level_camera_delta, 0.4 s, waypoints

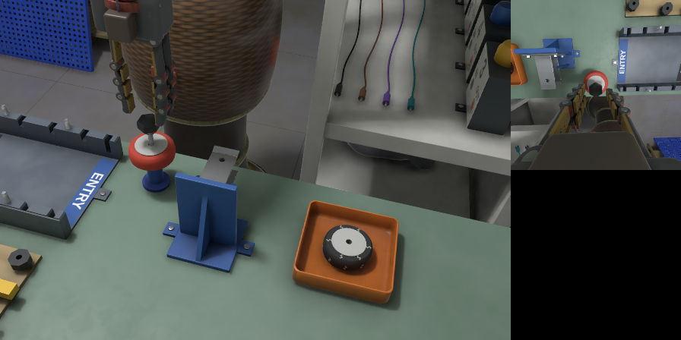R -144 475 608, 0 100 0, -97 0 25, 44. Camera 646, 3 71 71, 100 -4 0

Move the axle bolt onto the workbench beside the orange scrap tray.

R500522500500500500500
